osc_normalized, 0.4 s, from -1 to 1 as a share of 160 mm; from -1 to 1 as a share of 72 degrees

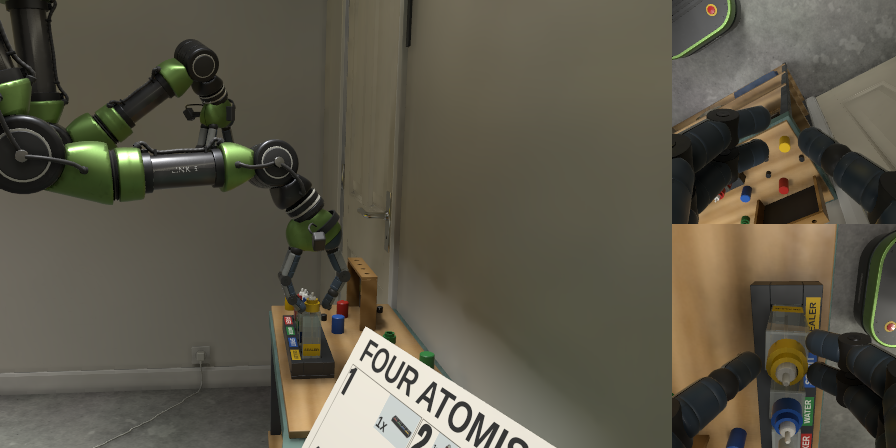R 590 -100 957, 1 -1 -100, -100 -7 -1, 27, tips 0 -23 145, 12 22 146, -12 21 147. L 424 341 1141, 0 0 -100, 58 82 0, 17, tips 0 18 145, 12 -17 147, -12 -16 146. Base. Camera 466 -1089 1251, 16 97 -16, 99 -15 3

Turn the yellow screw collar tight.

[0.000, 0.000, 0.000, 0.000, 0.000, 0.000, 0.74, 0.000, 0.038, 0.000, 0.000, -0.023, -0.005, 0.000, -0.038, 0.000, 0.000, 0.000, 0.000, 0.000, 0.000, 0.000, 0.73, 0.000, 0.000, 0.000, 0.000, 0.000, 0.000, 0.000, 0.000, 0.000, 0.000, 0.000, 0.000]
